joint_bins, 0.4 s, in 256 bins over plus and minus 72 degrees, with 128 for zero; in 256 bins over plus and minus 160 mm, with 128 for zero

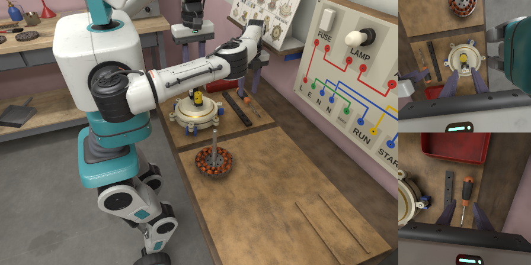R joints 94 -2 -98 50 -82 87 -37, 562 9 70, 0 0 -100, 100 -3 0, 52. L joints 115 14 -86 106 116 -92 3, 325 -5 217, 0 0 -100, -100 2 0, 40. Torso joints 362. Base. Camera 68 -761 649, 25 70 -67, 94 -35 -2

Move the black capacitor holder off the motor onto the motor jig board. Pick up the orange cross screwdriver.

128 128 128 127 128 128 127 103 128 127 128 127 128 128 128 80 128 128 128 128
